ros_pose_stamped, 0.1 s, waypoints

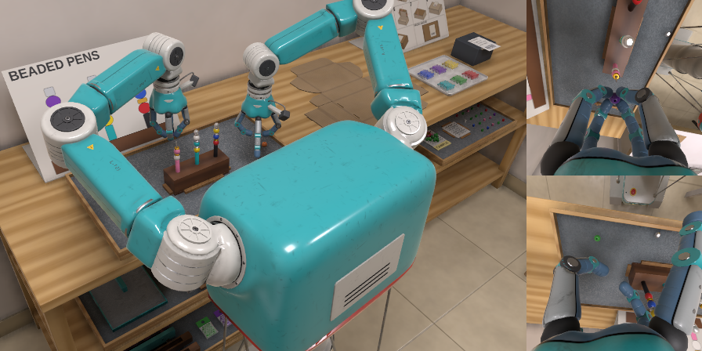R 385 -161 149, 0 -1 -100, 65 76 -1, 24, tips 0 -19 111, 96 0 108, 0 19 111, -96 0 108. L 466 47 199, 0 -1 -100, -55 -84 0, 12, tips 0 13 124, 12 0 124, 0 -12 123, -13 0 124. Base. Camera -418 564 930, 56 -52 -65, -65 -76 6
right_pose: {position: {x: 0.3848, y: -0.1610, z: 0.1492}, orientation: {x: 0.347, y: 0.938, z: -0.005, w: 0.000}}
right_gripper: {position: 0.0242}
right_thumb: {thumb_x: 0.0000, thumb_y: -0.0188, thumb_z: 0.1113}
right_index: {index_x: 0.0961, index_y: 0.0000, index_z: 0.1082}
right_middle: {middle_x: 0.0000, middle_y: 0.0188, middle_z: 0.1114}
right_ring: {ring_x: -0.0960, ring_y: 0.0000, ring_z: 0.1083}
left_pose: {position: {x: 0.4665, y: 0.0474, z: 0.1990}, orientation: {x: 0.958, y: -0.286, z: 0.001, w: 0.003}}
left_gripper: {position: 0.0118}
left_thumb: {thumb_x: 0.0000, thumb_y: 0.0130, thumb_z: 0.1238}
left_index: {index_x: 0.0119, index_y: 0.0000, index_z: 0.1241}
left_middle: {middle_x: 0.0000, middle_y: -0.0122, middle_z: 0.1233}
left_ring: {ring_x: -0.0131, ring_y: 0.0000, ring_z: 0.1238}
base: {forward: 0.0000, left: 0.0000, turn_left: 0.000}

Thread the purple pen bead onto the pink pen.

right_pose: {position: {x: 0.3854, y: -0.1612, z: 0.1491}, orientation: {x: 0.348, y: 0.938, z: -0.001, w: 0.002}}
right_gripper: {position: 0.0236}
right_thumb: {thumb_x: 0.0000, thumb_y: -0.0189, thumb_z: 0.1112}
right_index: {index_x: 0.0953, index_y: 0.0000, index_z: 0.1091}
right_middle: {middle_x: 0.0000, middle_y: 0.0189, middle_z: 0.1114}
right_ring: {ring_x: -0.0959, ring_y: 0.0000, ring_z: 0.1084}
left_pose: {position: {x: 0.4652, y: 0.0459, z: 0.1950}, orientation: {x: 0.958, y: -0.285, z: -0.001, w: 0.008}}
left_gripper: {position: 0.0000}
left_thumb: {thumb_x: 0.0000, thumb_y: 0.0078, thumb_z: 0.1214}
left_index: {index_x: 0.0046, index_y: 0.0000, index_z: 0.1209}
left_middle: {middle_x: 0.0000, middle_y: -0.0067, middle_z: 0.1206}
left_ring: {ring_x: -0.0063, ring_y: 0.0000, ring_z: 0.1207}
base: {forward: -0.0002, left: 0.0000, turn_left: 0.000}
